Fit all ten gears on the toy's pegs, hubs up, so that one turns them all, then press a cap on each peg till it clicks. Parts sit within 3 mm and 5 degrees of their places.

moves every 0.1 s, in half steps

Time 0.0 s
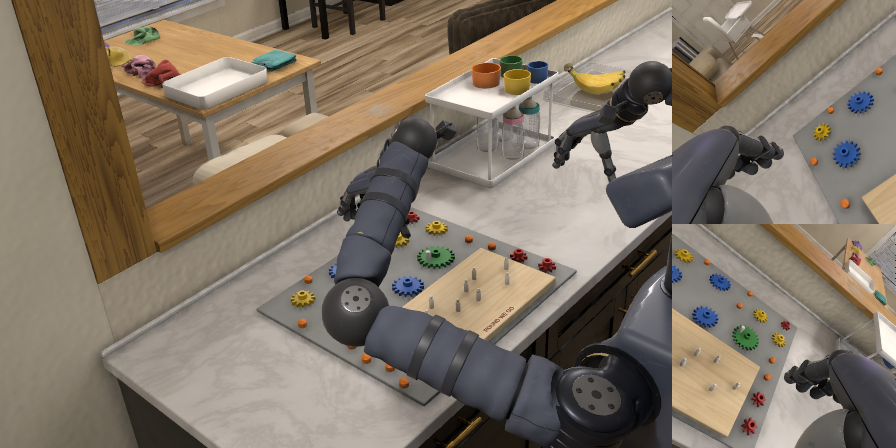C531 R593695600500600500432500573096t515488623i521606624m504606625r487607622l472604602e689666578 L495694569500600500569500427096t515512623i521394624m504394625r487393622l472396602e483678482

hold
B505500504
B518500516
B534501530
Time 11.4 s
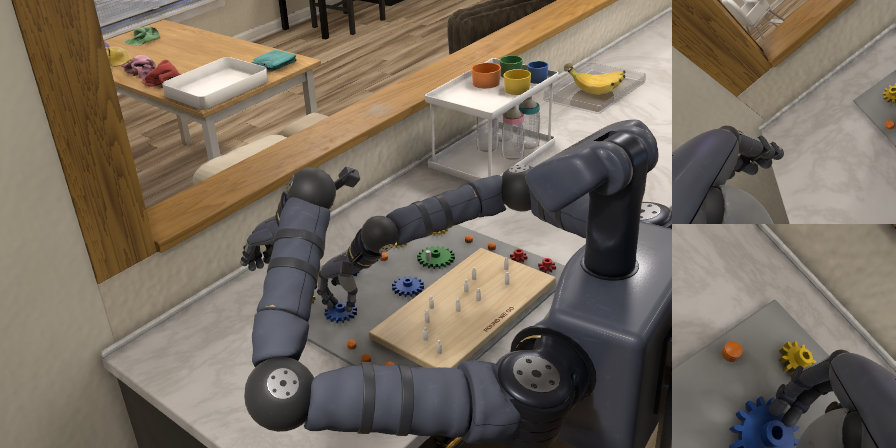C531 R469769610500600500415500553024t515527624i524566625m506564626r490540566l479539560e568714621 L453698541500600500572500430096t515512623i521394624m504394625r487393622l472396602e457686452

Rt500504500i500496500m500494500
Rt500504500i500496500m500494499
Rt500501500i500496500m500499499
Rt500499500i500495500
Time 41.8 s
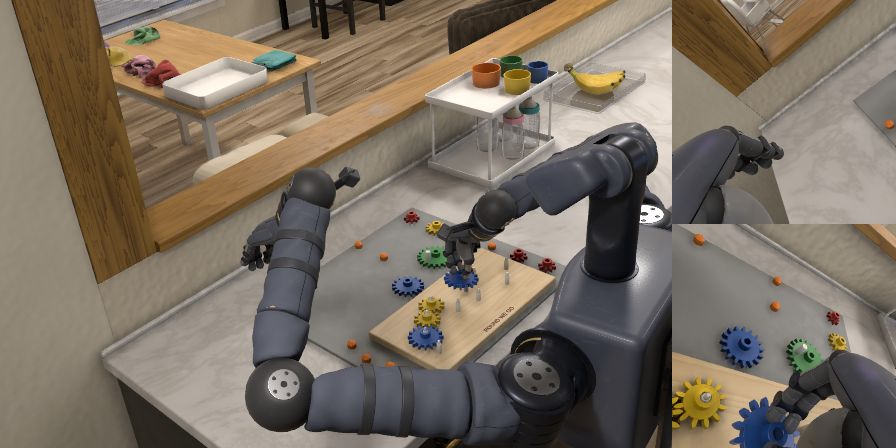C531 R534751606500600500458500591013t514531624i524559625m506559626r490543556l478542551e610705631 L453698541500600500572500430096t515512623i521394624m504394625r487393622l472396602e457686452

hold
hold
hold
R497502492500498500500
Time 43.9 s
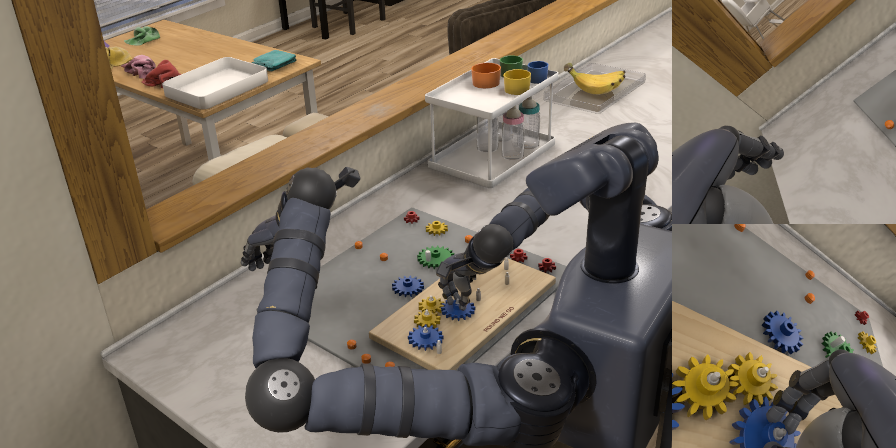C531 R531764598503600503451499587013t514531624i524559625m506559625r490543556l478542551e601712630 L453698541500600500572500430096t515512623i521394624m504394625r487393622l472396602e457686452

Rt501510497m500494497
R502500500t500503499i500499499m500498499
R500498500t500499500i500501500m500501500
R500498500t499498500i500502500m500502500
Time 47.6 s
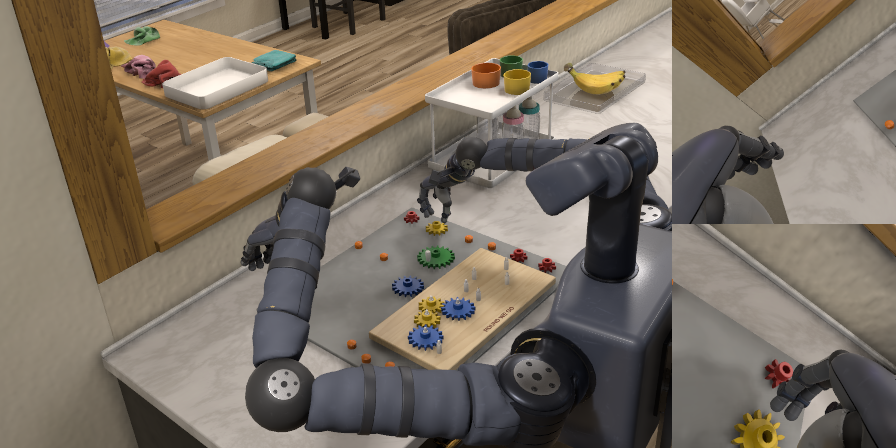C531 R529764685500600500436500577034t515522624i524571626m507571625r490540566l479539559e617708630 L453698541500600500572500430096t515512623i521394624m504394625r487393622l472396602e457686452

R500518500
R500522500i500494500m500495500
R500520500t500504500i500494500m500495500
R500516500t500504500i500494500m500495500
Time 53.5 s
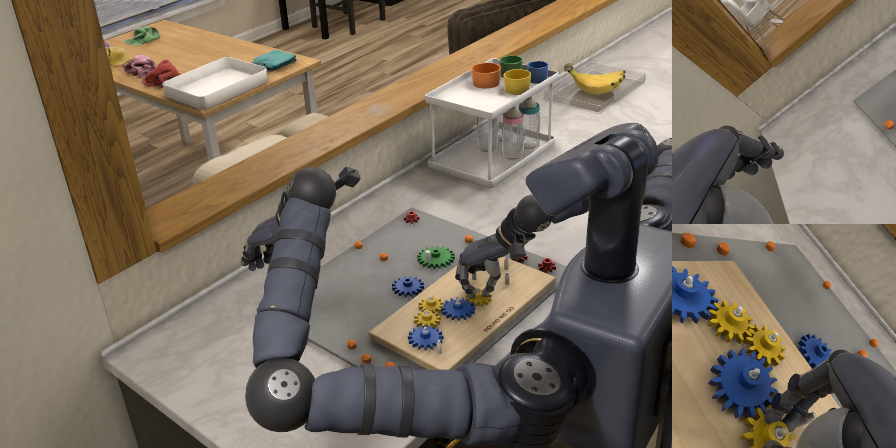C531 R543765605498600500405498532012t515532624i524557626m507560625r490542556l478542551e644706621 L453698541500600500572500430096t515512623i521394624m504394625r487393622l472396602e457686452

R500498500t501500500i500499500m500499500
Rt500498500i500502500m500502500
Rt500498500i500503500m500503500
Rt500497500i500504500m500504500
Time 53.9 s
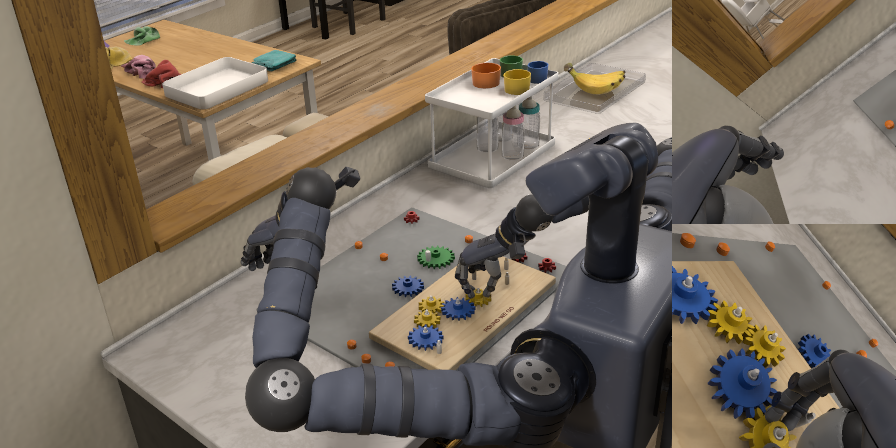C531 R543764605498600501405498532017t514529624i524559626m507562625r490542556l478542551e644706621 L453698541500600500572500430096t515512623i521394624m504394625r487393622l472396602e457686452

Rt500493500i500512500m500508500r500499502l500499501
Rt500493500m500508500r501497503l501498505
R500498500t500496500r500499506l500499503
R500488500r500500504l501498503
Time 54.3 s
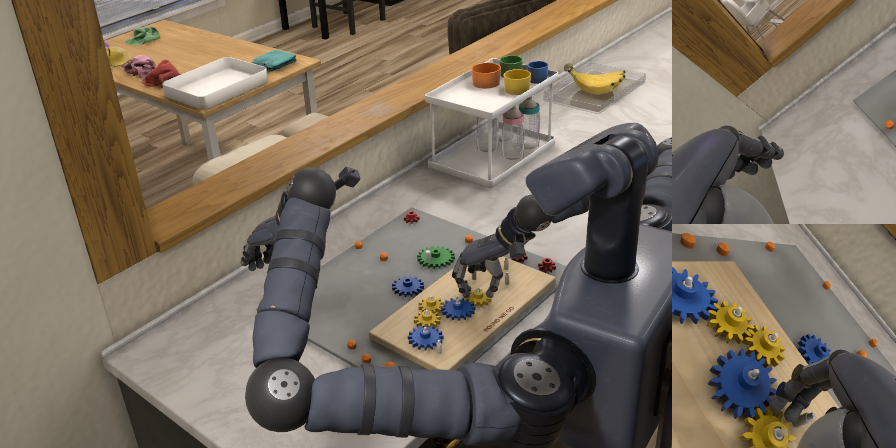C531 R543764605498600501405498532033t514523624i524571626m507571625r490540560l478540554e644706621 L453698541500600500572500430096t515512623i521394624m504394625r487393622l472396602e457686452

R500478500r500500503l501498503
R499464506r500500502
R494456519500502500500r500500502l500500502
R486464546498506500500r500500502l500500502
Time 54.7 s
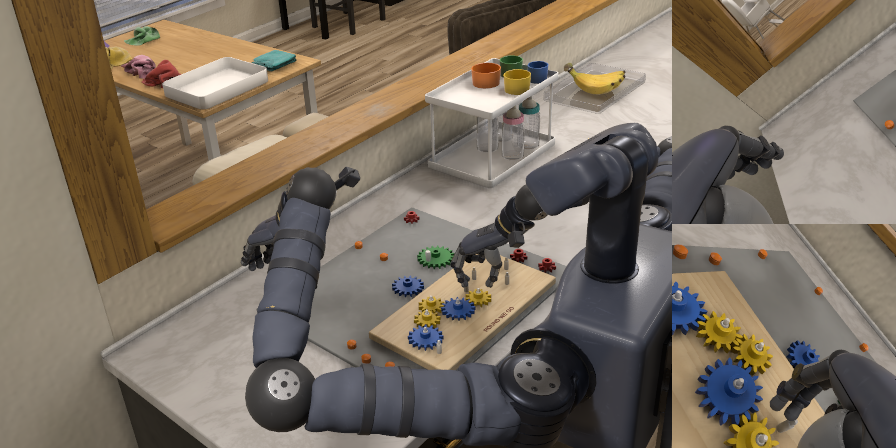C531 R542758607498600501405498532034t514523624i524571626m507571625r490540564l479538557e645705621 L453698541500600500572500430096t515512623i521394624m504394625r487393622l472396602e457686452

R478480574498512500500r500500502
R472496593500522500500e476496513
R469506601500530498500l500501501e466498519
R469512603500534498500e460502519
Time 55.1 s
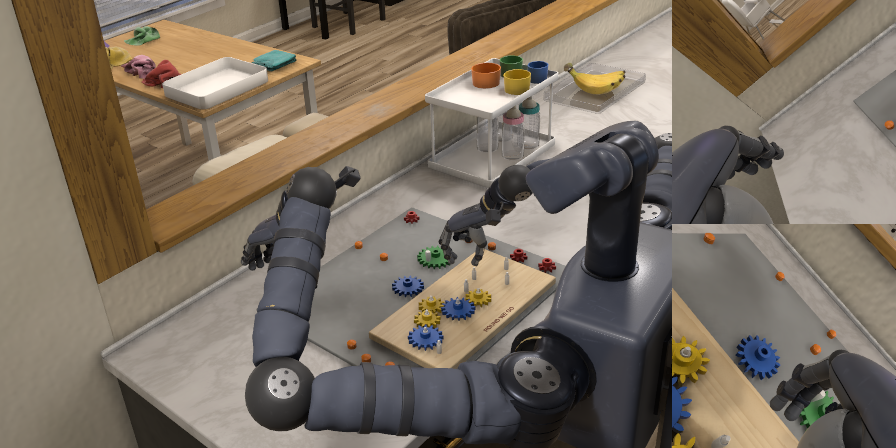C531 R537756625498600500411498546034t514523624i524571626m507571625r490540566l479539559e640704623 L453698541500600500572500430096t515512623i521394624m504394625r487393622l472396602e457686452

R469512603502536500500e458502520
R467510603502536500500e454502518
R469512603500536500500
R469514603500536500500
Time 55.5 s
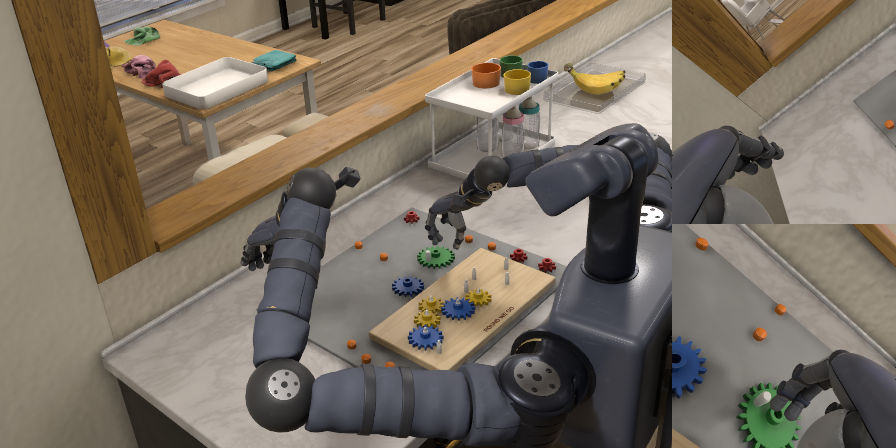C531 R530758648499600500426499567034t514523624i524571626m507571625r490540566l479539560e630705627 L453698541500600500572500430096t515512623i521394624m504394625r487393622l472396602e457686452

R469512603502534500500
R467512603502534500500
R467512603502536500500
R467512603500536500500
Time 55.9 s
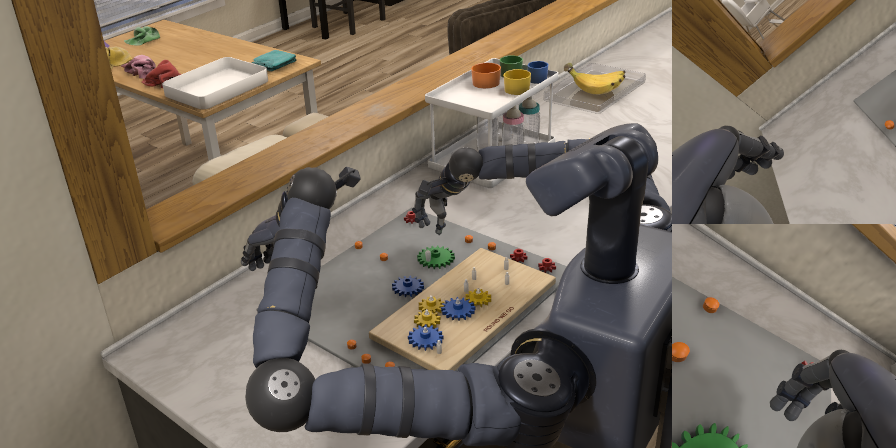C531 R524761670499600500446500584034t514523624i524571626m507571625r490540566l479539560e616707630 L453698541500600500572500430096t515512623i521394624m504394625r487393622l472396602e457686452

R469512603500534498500
R471512597502528498500
R473512586502522500500
R479510569502514500500
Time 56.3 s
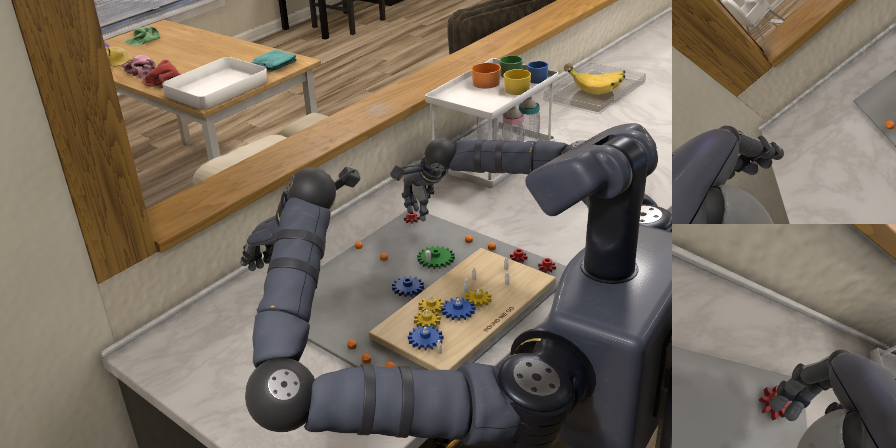C531 R518763690500600499465501594034t514523624i524571626m507571625r490540566l479539560e599708631 L453698541500600500572500430096t515512623i521394624m504394625r487393622l472396602e457686453

R483506555
R489504538
R493504523502500502500
hold
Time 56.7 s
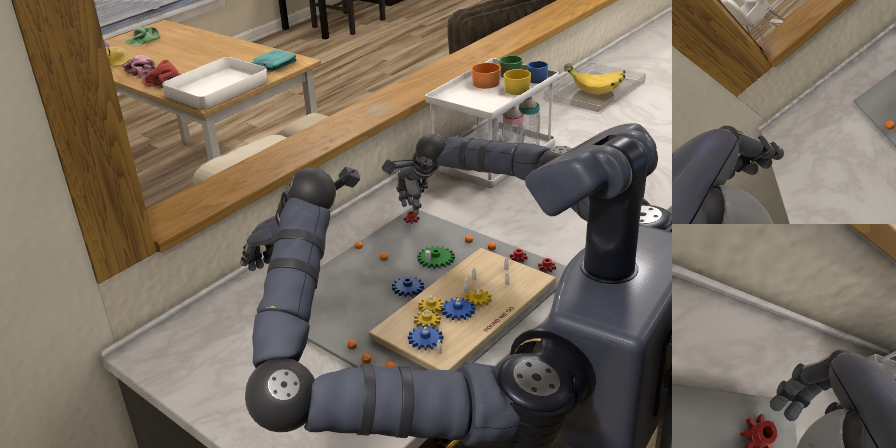C531 R515764699500600499467501594034t514523624i524571626m507571625r490540566l479539560e589710629 L453698541500600500572500430096t515512623i521394624m504394625r487393622l472396602e457686453

hold
hold
R500508500t501504500i499494499m500495500
R500516502
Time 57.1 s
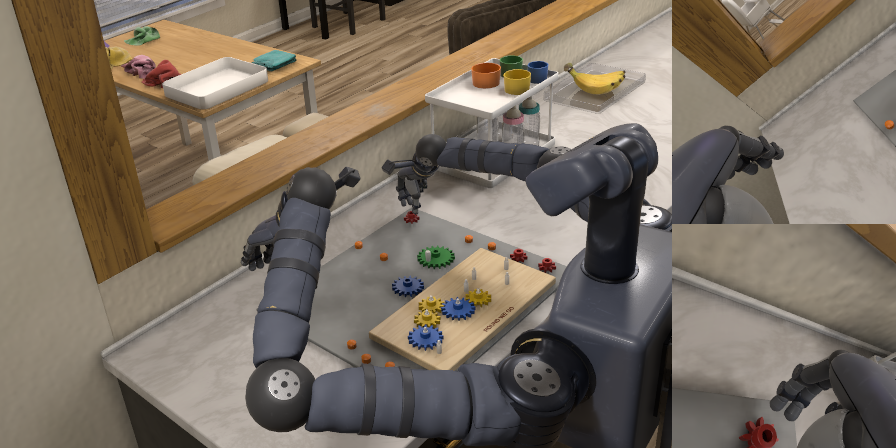C531 R515765700500600500467500594032t514524624i524570625m507570625r490540566l479539560e589710629 L453698541500600500572500430096t515512623i521394624m504394625r487393622l472396602e457686452

R500522500i500495500m500495500
R500520500t500503500i500496500m500495500
R500514500i500496500m500495500
R500508500t500503500i500495500m500495500
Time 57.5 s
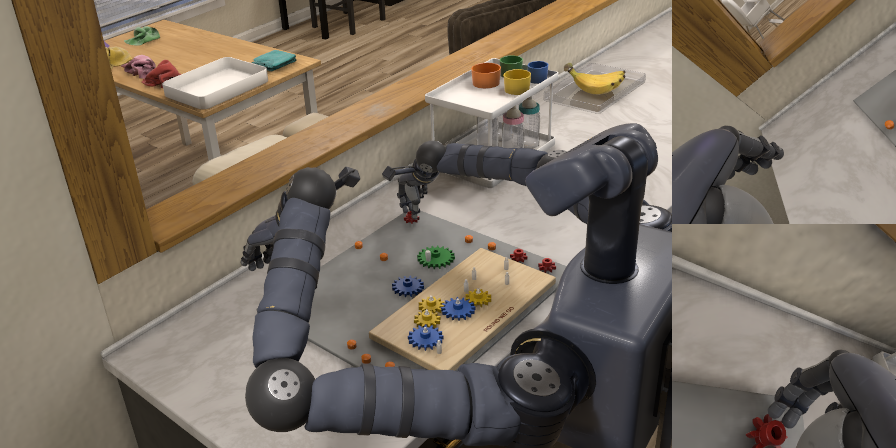C531 R515769700500600500467500594021t515528624i524563625m507563625r490540566l479539560e588712629 L453698541500600500572500430096t515512623i521394624m504394625r487393622l472396602e457686452

Rt500503500i500496500m500495500
Rt500503500i500496500m500495500
Rt500499500i500495500m500495500
Rt500501500i500499500m500499500
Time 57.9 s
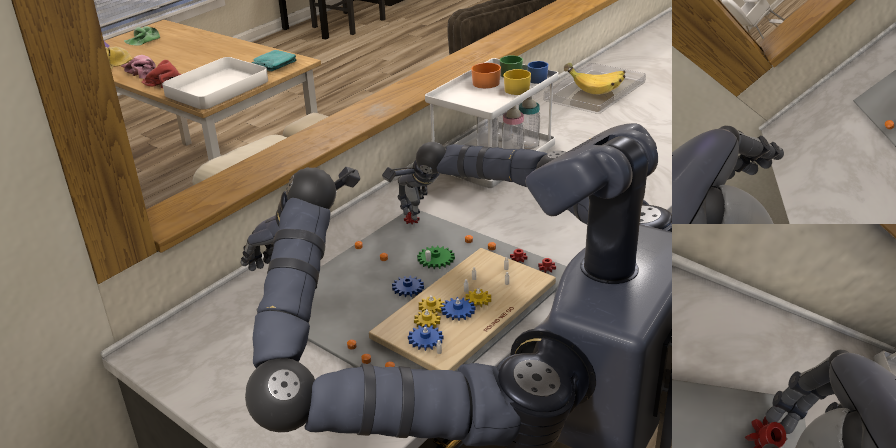C531 R515769700500600500467500594015t515528624i524559626m507558626r490540566l479539560e588712629 L453698541500600500572500430096t515512623i521394624m504394625r487393622l472396602e457686453

Rt501508498i499499499m499498498r500500499l500500499
Rt501515496i499497498m499496497r500500497l500500497
Rt501517495i499494497m499493496l501500497
R500500500t501514496i499493498m500493497r500500497
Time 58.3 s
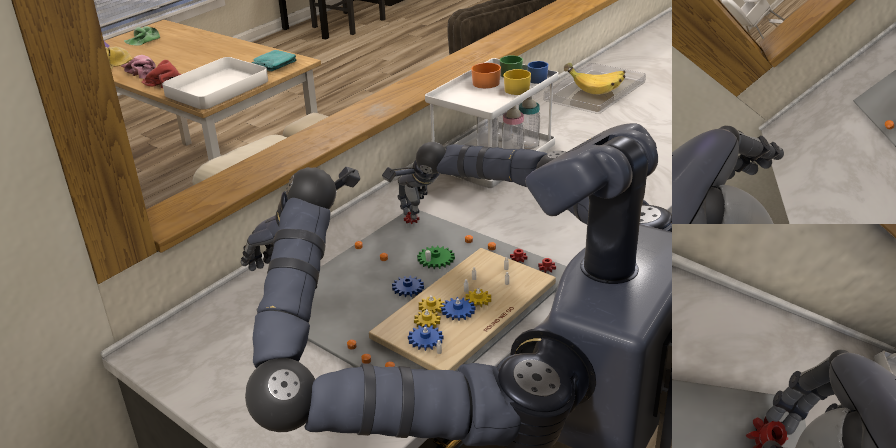C531 R515769700500600500467500594012t515531624i524559625m506558625r490540563l479539557e588712629 L453698541500600500572500430096t515512623i521394624m504394625r487393622l472396602e457686453

R500498500i498492498r500500497l501501498
R500490498m500493497l501500498
R501478494r500500497l500500498
R507464477500496500500t500511497i499494498m500494498l500500498
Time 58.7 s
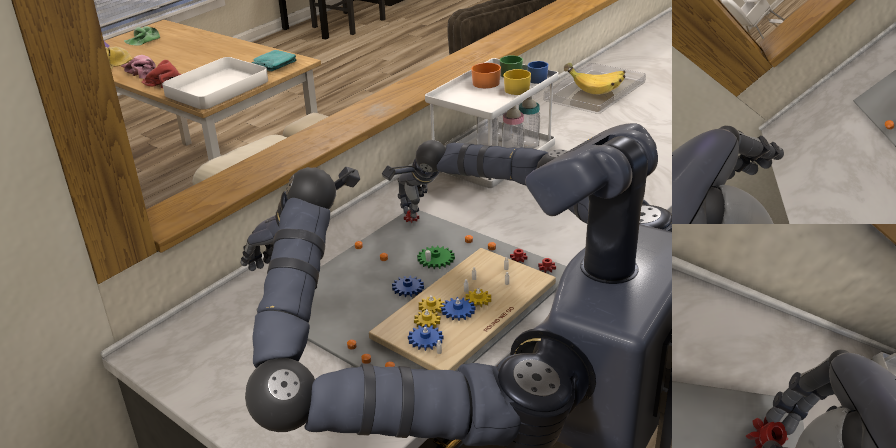C531 R515768699500600500467500594012t515531624i523559625m506558625r490540560l479540555e589711629 L453698541500600500572500430096t515512623i521394624m504394625r487393622l472396602e457686453

R514456454500490500500t500509498i499495498m500495498r500501497l500500498
R520462427500480500500t500510497l500501498
R526472406500470500500t501512497i499494498m500494498
R529480397500464500500t501514496m499493497r499501499l500501499
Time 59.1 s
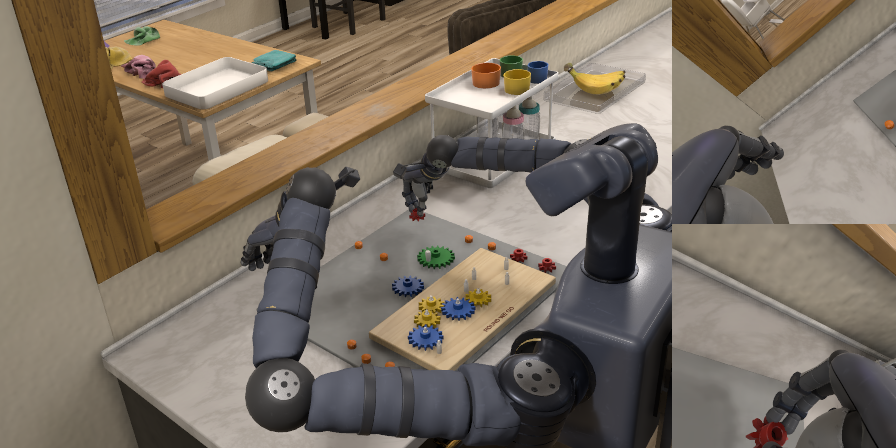C531 R519760685500600501454499589013t515531624i523558625m506558625r490541557l479541552e605707631 L453698541500600500572500430096t515512623i521394624m504394625r487393622l472396602e457686453

R530484393498462498500i499493498l500501499
R528488393498462498500r500501499
R528488393498462500500r500502499
R528488393498462500500
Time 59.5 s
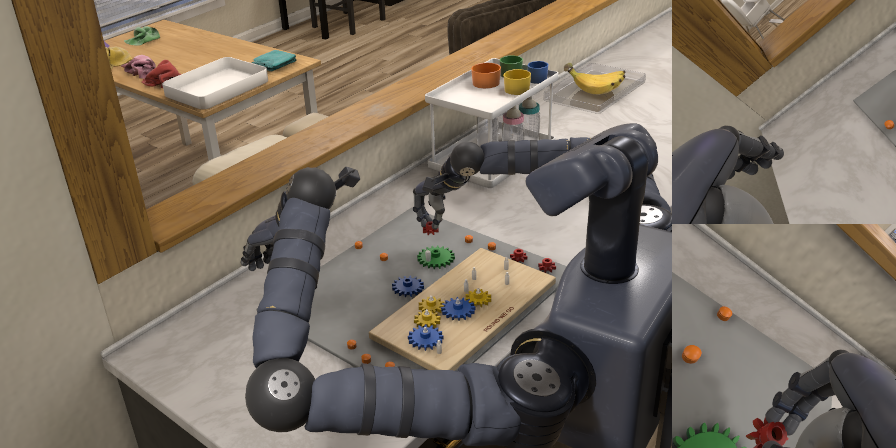C531 R525757663500600501432499573012t515531624i524558625m505558625r490542556l478542551e621706629 L453698541500600500572500430096t515512623i521394624m504394625r487393622l472396602e457686453

R530488393498464498500
R528488393498462498500
R528486393498462500500
R526486396498466500500
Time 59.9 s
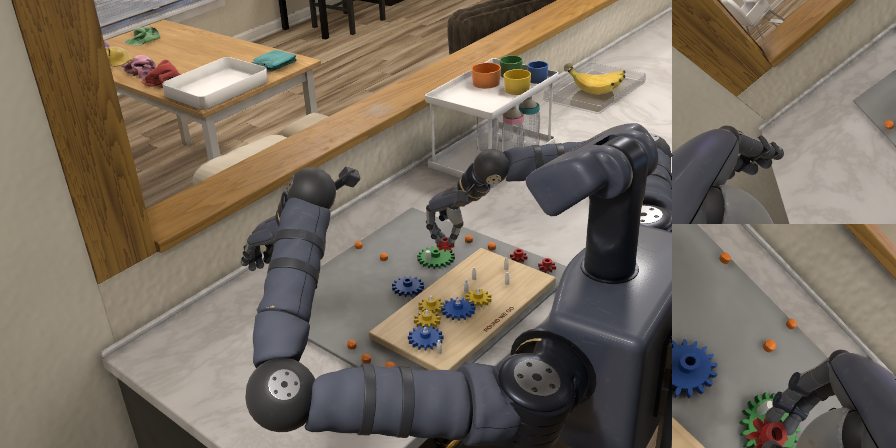C531 R531754640500600501415499553012t515531624i524558625m505558625r490543556l478542551e633705626 L453698541500600500572500430096t515512623i521394624m504394625r487393622l472396602e457686453

R525488400498472500500
R523490412498482498500
R519492431498492498500
R512494454
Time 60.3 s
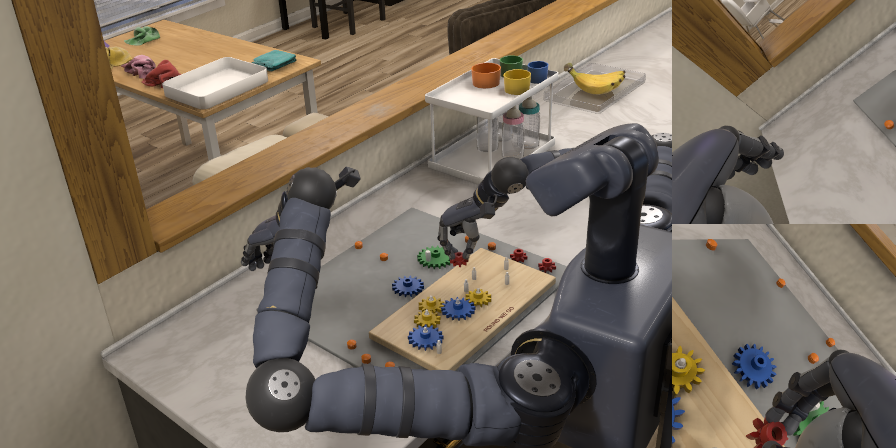C531 R536751622500600500409500540012t515531624i524558625m505558625r490543556l478542551e638704624 L453698541500600500572500430096t515512623i521394624m504394625r487393622l472396602e457686453

R506498473t500511497i499494498m500494498
R502500488t500509498i499495498m501496498
hold
hold
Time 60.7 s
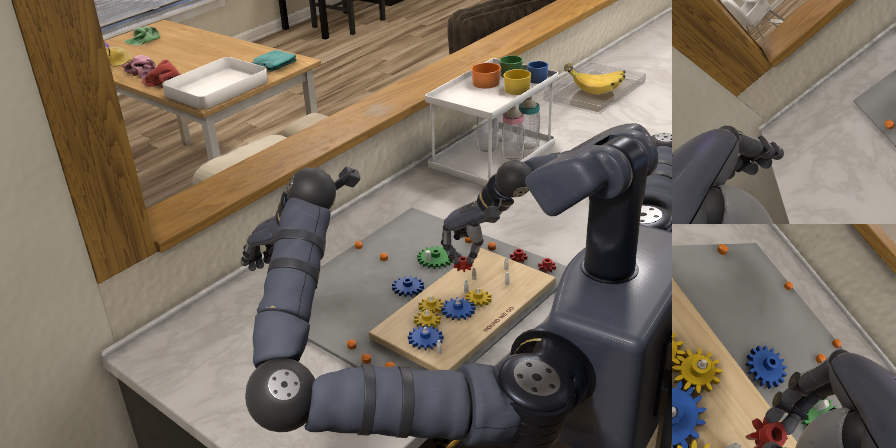C531 R537751618500600500408500540013t515531624i524558625m507558625r490543556l478542551e638704624 L453698541500600500572500430096t515512623i521394624m504394625r487393622l472396602e457686453

Rt500510497
hold
hold
hold
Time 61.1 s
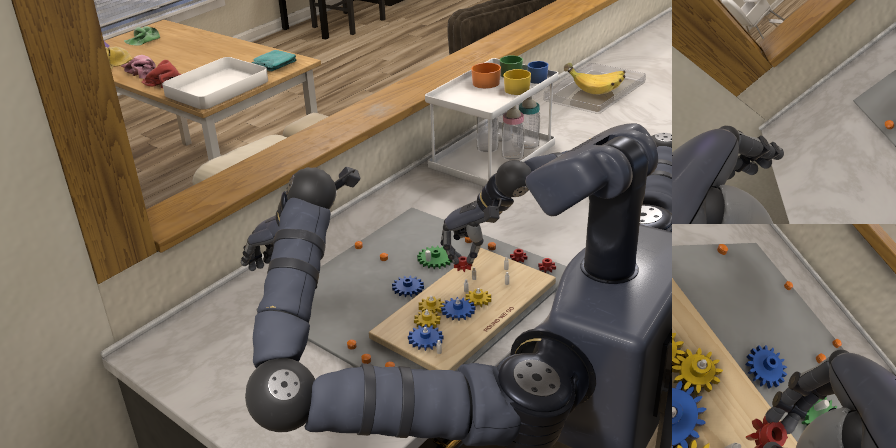C531 R537751618500600500408500540013t514531624i524558625m507558625r490543556l478542551e638704624 L453698541500600500572500430096t515512623i521394624m504394625r487393622l472396602e457686453

R501504494
R504510487
R506520483
R506528481
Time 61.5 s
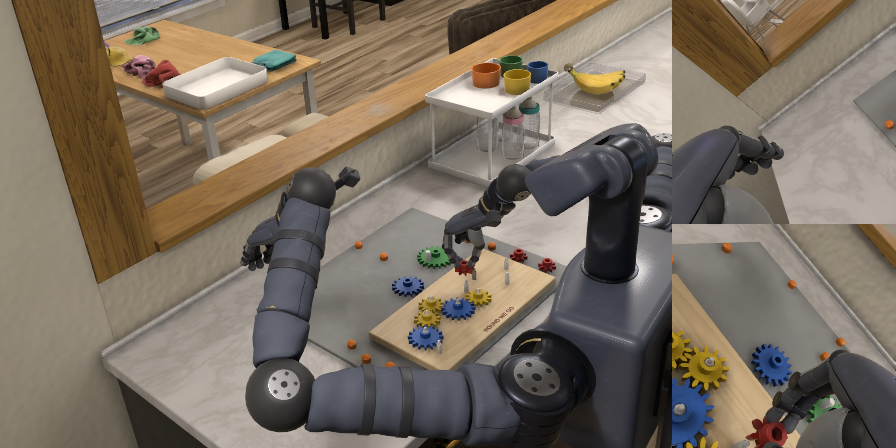C531 R537753616500600500408500540013t514531624i524558625m507558625r490543556l478542551e639705624 L453698541500600500572500430096t515512623i521394624m504394625r487393622l472396602e457686453

R504526487
R501518496e500496502
R500514500
R498512500
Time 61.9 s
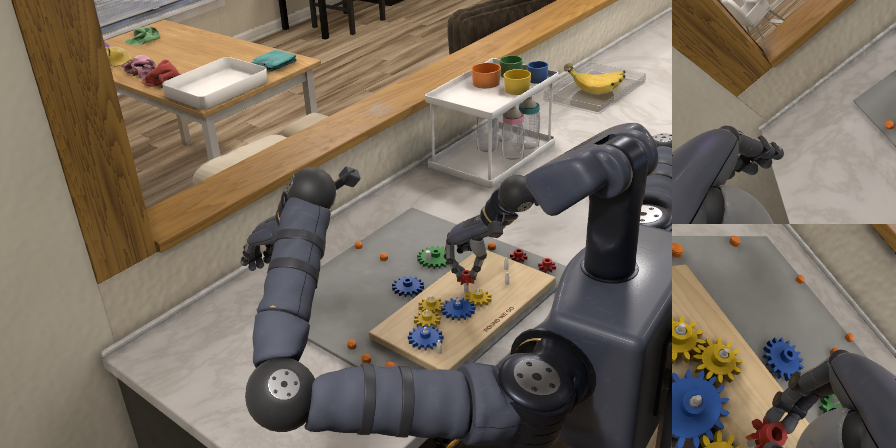C531 R538758615500600500408500540013t514531624i524558625m507558625r490543556l478542551e639705624 L453698541500600500572500430096t515512623i521394624m504394625r487393622l472396602e457686452

R500514498t502510497
R500514500
R500518500
R502522500
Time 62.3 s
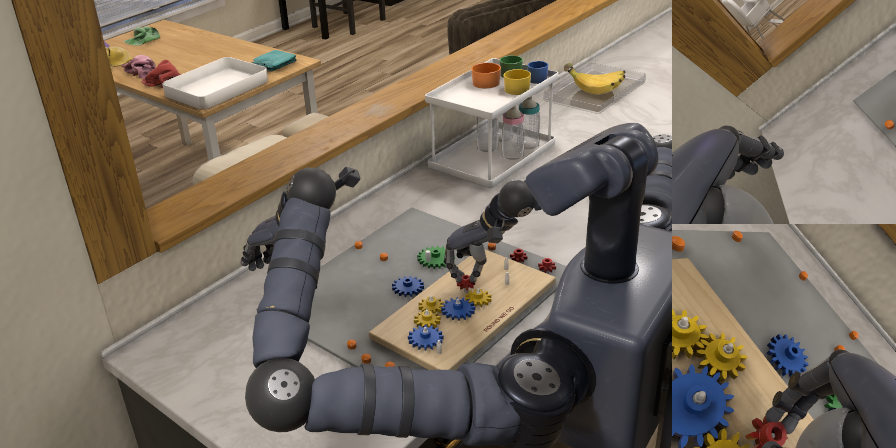C531 R538761614500600500408500540013t515531624i524558625m507558625r490543556l478542551e638705624 L453698541500600500572500430096t515512623i521394624m504394625r487393622l472396602e457686452

R500520500
R500516500
hold
R500502500
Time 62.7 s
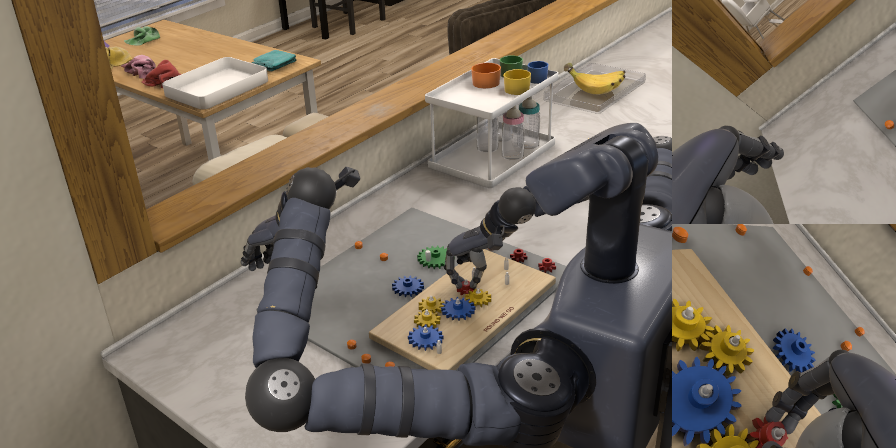C531 R538765614500600500408500540013t515531624i524558625m507558625r490543556l478542551e638706624 L453698541500600500572500430096t515512623i521394624m504394625r487393622l472396602e457686452

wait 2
R500500500t500505499i499498499m500498499
R500498500t500499500i500499500m500499500
Rt500498500i500501500m500501500
Rt500498500i500503500m500503500
Rt500497500i500504500m500504500
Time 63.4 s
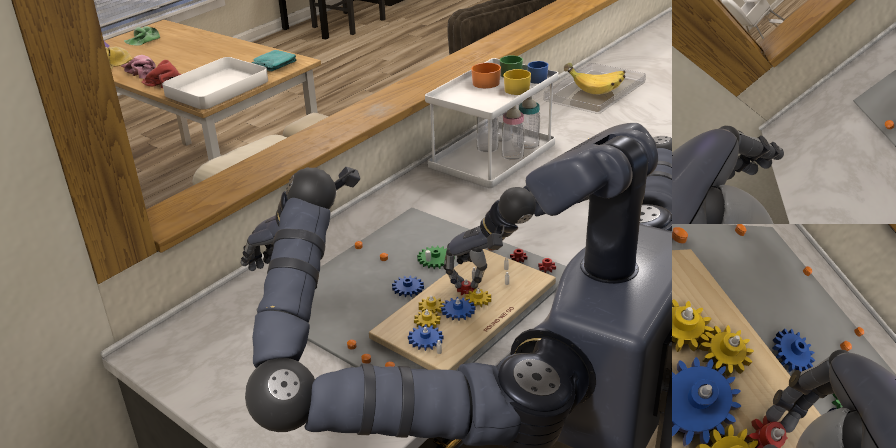C531 R538764614500600500408500540018t515528624i524561625m507560625r490543556l478542551e638706624 L453698541500600500572500430096t515512623i521394624m504394625r487393622l472396602e457686452

Rt500493500i500510500m500511500r500499502l500499501
Rt500494500i500509500m500510500r500500504l500499504
R500498500t500497500i500507500r500499503l500499503
R500490500r500498506l501499505
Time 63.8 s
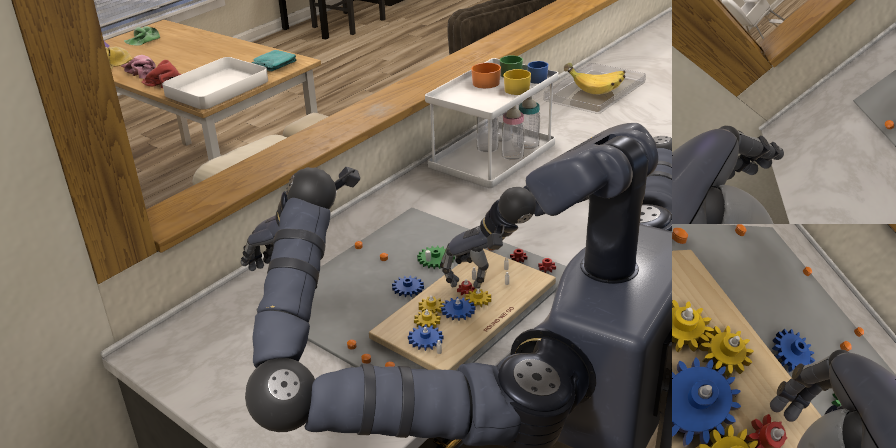C531 R538764614500600500408500540034t515522624i524571625m507571625r490542560l478540554e638706624 L453698541500600500572500430096t515512623i521394624m504394625r487393622l472396602e457686452

R500480500r500498505
R496468501r500499505l501499504
R488462504r500500502l500500502
R468470514500506502500r500500502
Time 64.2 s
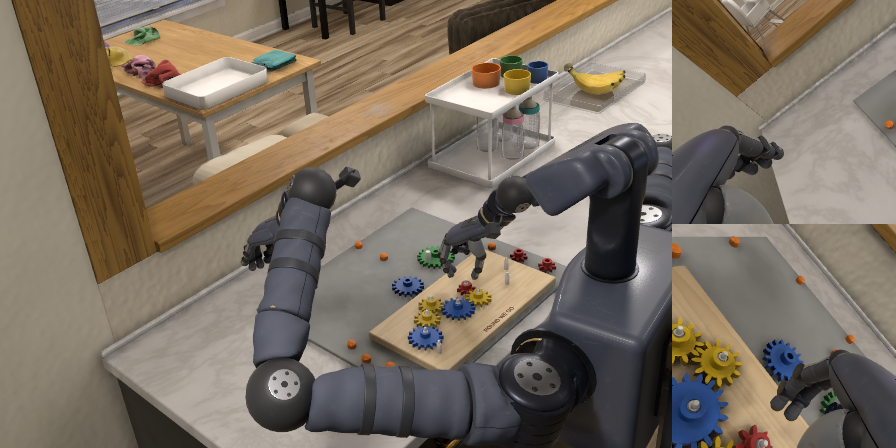C531 R536757615500600500409500541034t515522624i524571625m507571625r490540565l479539559e638705624 L453698541500600500572500430096t515512623i521394624m504394625r487393622l472396602e457686452

R449488523500516500500r500500501l500500501
R429508530500524500500
R420522535500530500500e406506525
R420528535500532500500e406508519
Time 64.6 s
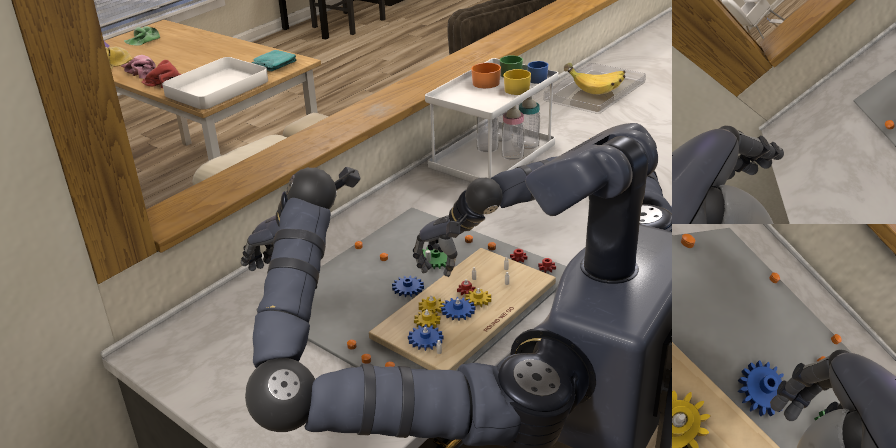C531 R521760622500600499418500557034t515522624i524571625m507571625r490540566l478539560e622706629 L453698541500600500572500430096t515512623i521394624m504394625r487393622l472396602e457686452

R428524532502532500500
R441522524502524500500
R454516520502514500500
R470510514500506502500
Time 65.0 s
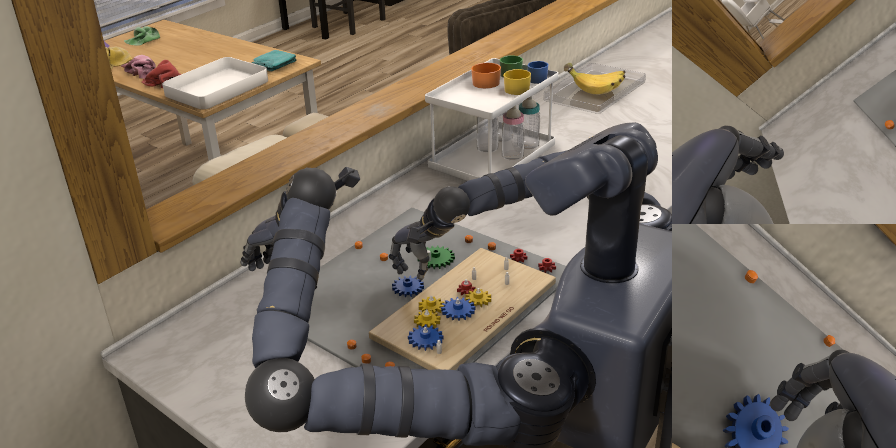C531 R509764627501600500427500569034t515522624i524571625m507571625r490540566l478539560e606709631 L453698541500600500572500430096t515512623i521394624m504394625r487393622l472396602e457686452

R483506508
R492504503
R498500500
hold
hold
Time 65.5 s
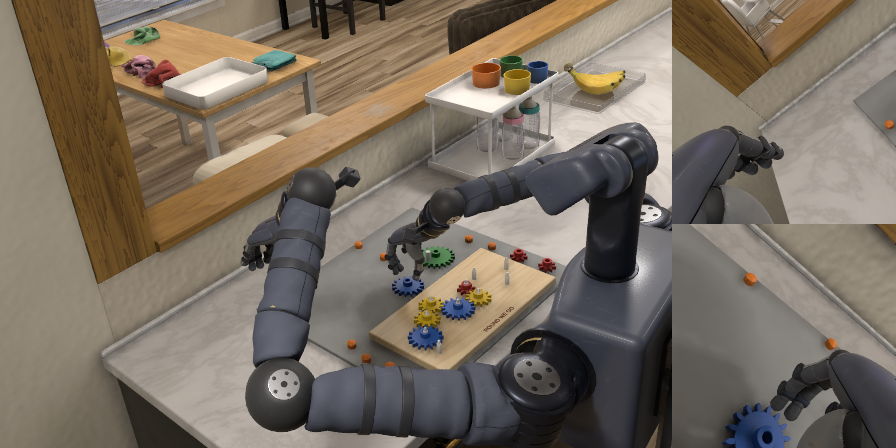C531 R507764628500600500427500569034t515522624i524571625m507571625r490540566l478539560e604709631 L453698541500600500572500430096t515512623i521394624m504394625r487393622l472396602e457686452

hold
R500508500t500504500i500496500m500496500
R502516500i500495500m500495500
R502522500t500504500i500495500m500495500
R500522500500502498500t500504500i500495500m500495500
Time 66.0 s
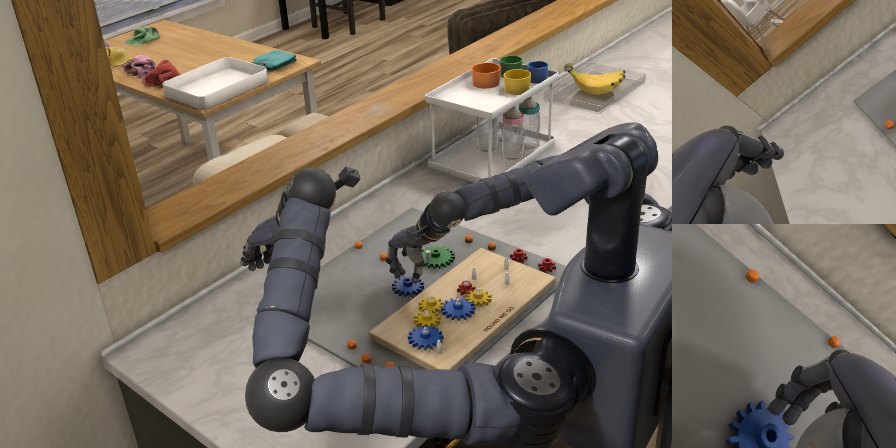C531 R507767628499600500427500569026t515526624i524567625m507566625r490540566l478539560e604710631 L453698541500600500572500430096t515512623i521394624m504394625r487393622l472396602e457686452

R500516500i500495500m500495500
R500510500t500504500i500495500m500495500
Rt500504500i500495500m500495500
Rt500504500i500495500m500494500
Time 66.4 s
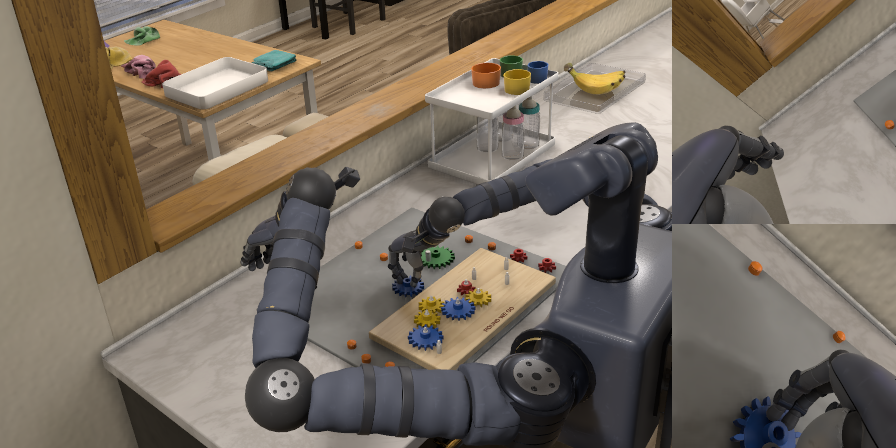C531 R507770628500600500428500569016t515530624i524560625m507561626r490540566l478539560e603711631 L453698541500600500572500430096t515512623i521394624m504394625r487393622l472396602e457686452

Rt500499500i500495500m499500500
Ri500494500
Rt500506498i499498499m499496498
Rt501513497i498497498m500493498r500500497l500500498
